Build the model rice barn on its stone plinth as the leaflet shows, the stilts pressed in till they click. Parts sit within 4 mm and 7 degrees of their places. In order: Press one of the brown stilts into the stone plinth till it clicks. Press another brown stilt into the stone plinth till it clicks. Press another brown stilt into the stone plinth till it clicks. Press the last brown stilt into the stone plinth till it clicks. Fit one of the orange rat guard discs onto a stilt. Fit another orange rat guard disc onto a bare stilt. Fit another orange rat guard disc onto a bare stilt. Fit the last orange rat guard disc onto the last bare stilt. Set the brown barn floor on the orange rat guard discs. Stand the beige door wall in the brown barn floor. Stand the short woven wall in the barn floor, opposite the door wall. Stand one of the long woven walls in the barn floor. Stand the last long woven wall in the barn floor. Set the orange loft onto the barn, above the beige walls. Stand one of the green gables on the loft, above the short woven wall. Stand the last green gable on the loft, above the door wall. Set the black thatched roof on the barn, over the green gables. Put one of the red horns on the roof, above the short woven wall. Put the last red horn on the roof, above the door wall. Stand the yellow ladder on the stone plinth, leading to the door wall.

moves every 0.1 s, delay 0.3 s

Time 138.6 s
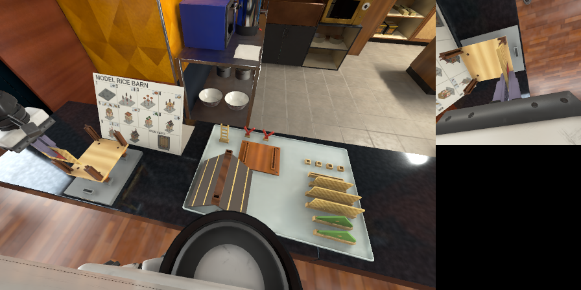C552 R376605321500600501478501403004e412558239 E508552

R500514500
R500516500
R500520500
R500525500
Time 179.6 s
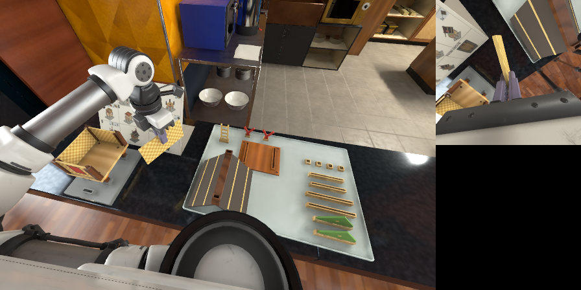C552 R449602332501600500581499441004e411559252 E508552

R444496506501488500500
R445496506500488500500
R445497506500488501500
R447498506500488501500
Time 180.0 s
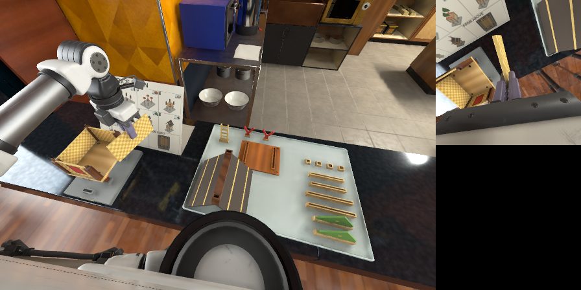C552 R425599334501600500590499457004e412555246 E508552

R454501505500490501500
R464506504500492501500
R477513503500495501500
R489517502500497500500
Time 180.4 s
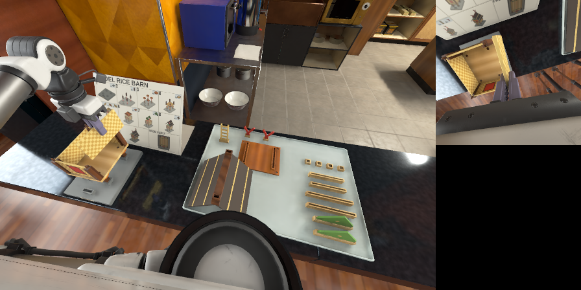C552 R403599336501600500596499473004e412555248 E508552

R497512502
hold
hold
hold
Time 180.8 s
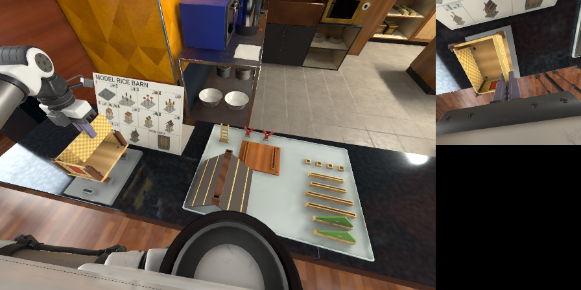C552 R396604337501600500598499478004e411558250 E508552

R500505498
R501510497
R501512498500501500500
R500512499
R500516500
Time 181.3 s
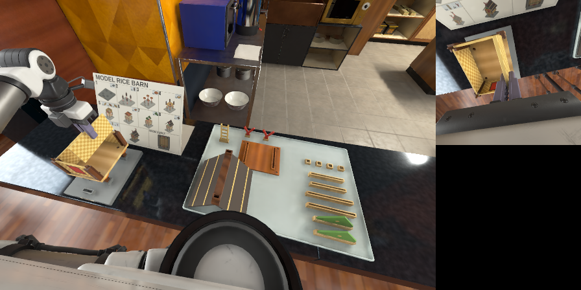C552 R396606337501600500598499478004e411559249 E508552

R500521500
R500525500
R500528500
R500528499
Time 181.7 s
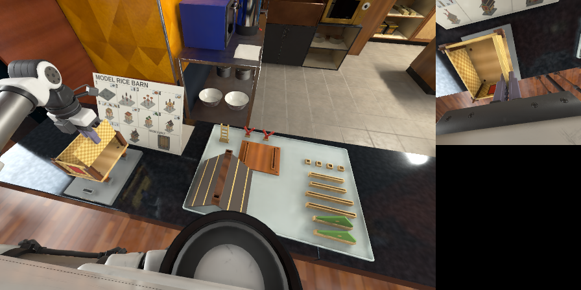C552 R397612337501600500597499477004e411563248 E508552

R500525499
R499519500
R499514500
R500507500
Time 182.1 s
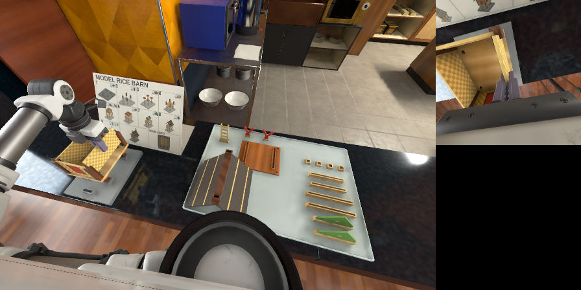C552 R397624337501600500597499477004e410568248 E508552

hold
hold
R500501500500500500520
hold
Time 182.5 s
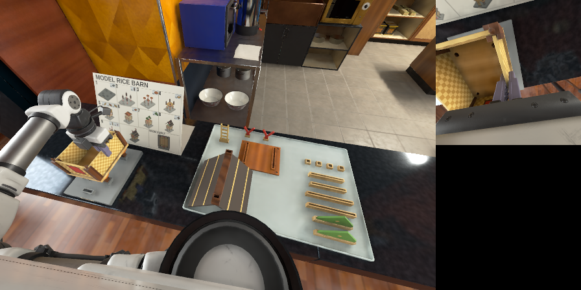C552 R396629337501600500597499477004e410570248 E508552

hold
hold
hold
hold
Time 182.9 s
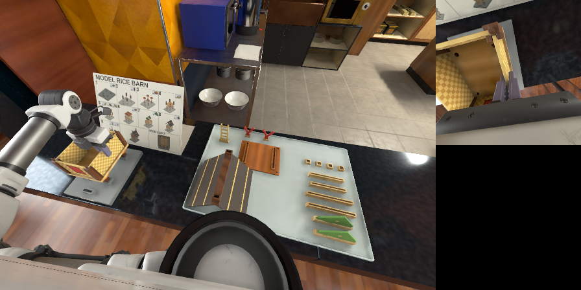C552 R396629337501600500597499477008e410570248 E508552

R500493500
R500482500
R500473500
R500467500
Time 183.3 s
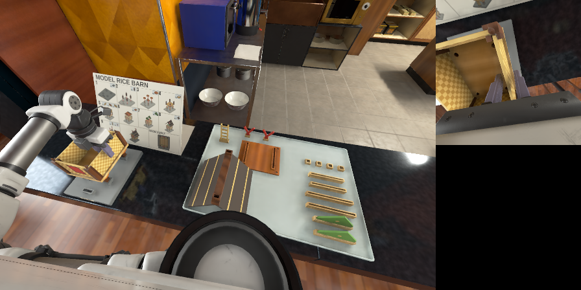C552 R396628337501600500597499477024e410570248 E508552

R500468500
R501471501
R509480502
R520489504
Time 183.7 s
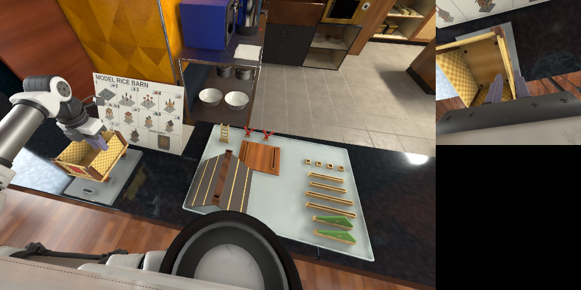C552 R396615337501600500597499477024e410563248 E508552

R533497507
R544501511
R551505513500500500503
R554508513
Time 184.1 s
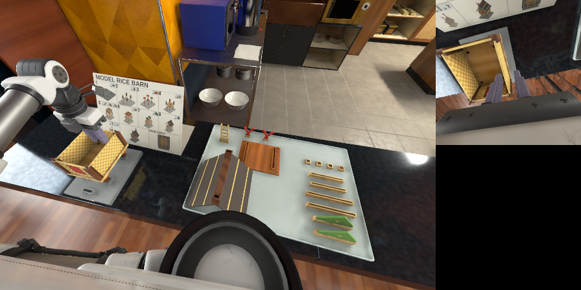C552 R404610338501600500597499477024e411560249 E508552

R555509512500500500507
R555510512
R555510513e502505524
R555510513
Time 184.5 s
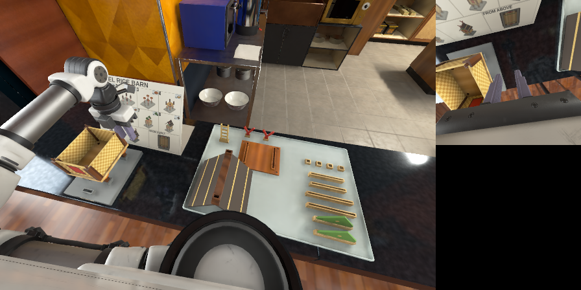C552 R427612344500600500597500477031e412559255 E508552

R555510513
R554510513
R554510513500501500503
R555510512
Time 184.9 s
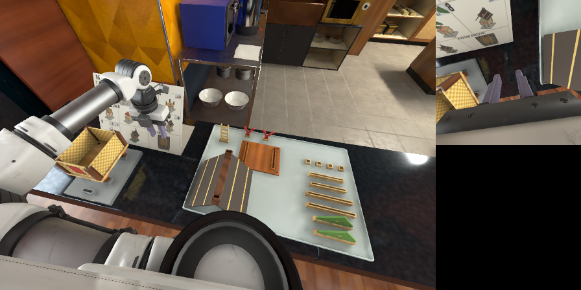C552 R450617349500600500597500477031e413560267 E508552

R555511512
R554513512
R552517512
R551522512501501499500
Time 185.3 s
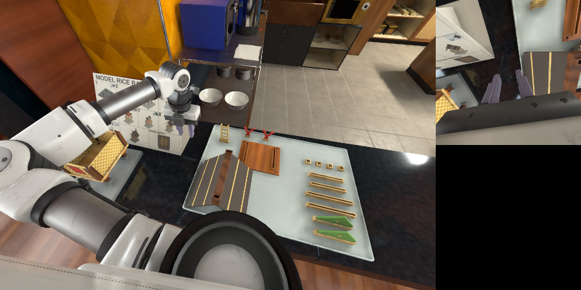C552 R474621355500600500597500477034e419560284 E508552

R550525511
R549527511
R548527511
R548528511
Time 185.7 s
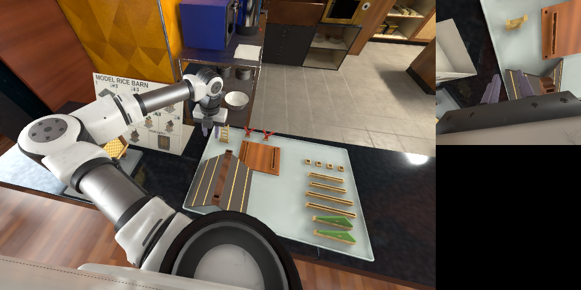C552 R496630360500600500597500476034e428564301 E508552

R547528510
R545527510500501500500
R538523509e531516524
R529517506e522515516
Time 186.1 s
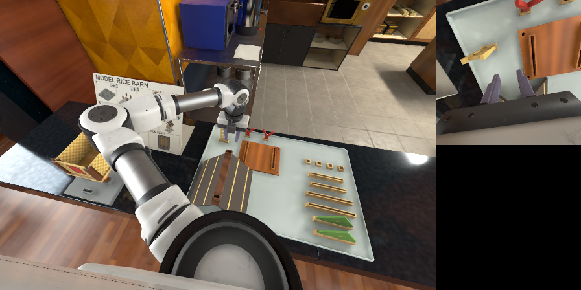C552 R516642364500600500597500476034e442570316 E508552

R517511504501500500500
hold
R501501500
R500499500
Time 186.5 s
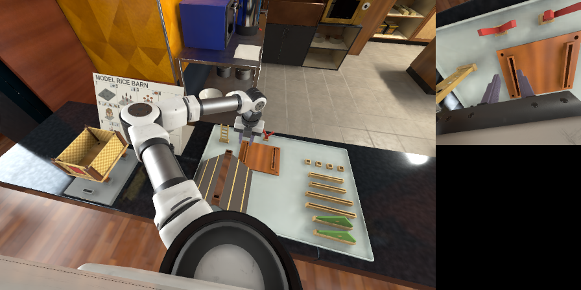C552 R529651367500600500597500475034e452576324 E508552

hold
hold
R502510500
R504519499499500500500
R503521499
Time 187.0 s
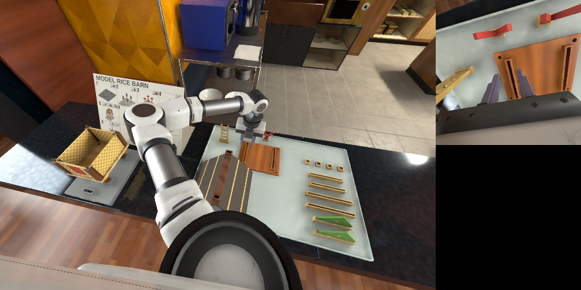C552 R529651367500600500597500475034e452576324 E508552

R501517500
R500509500
hold
hold
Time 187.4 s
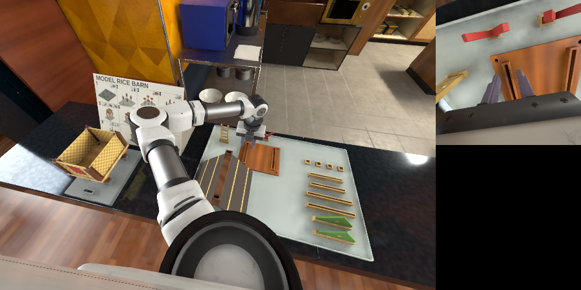C552 R530658367500600499597500475034e454580325 E508552

R500500500500500500466
hold
hold
hold
hold
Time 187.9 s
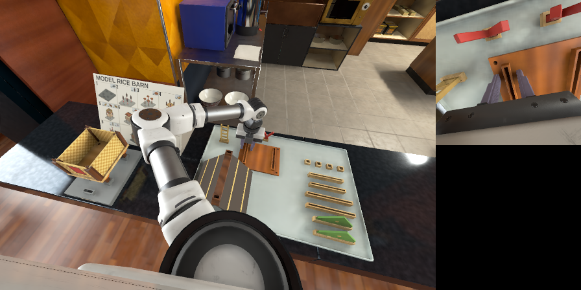C552 R531659367500600499597500475034e454581325 E508552

hold
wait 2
R500489500
R500478500
R500469500
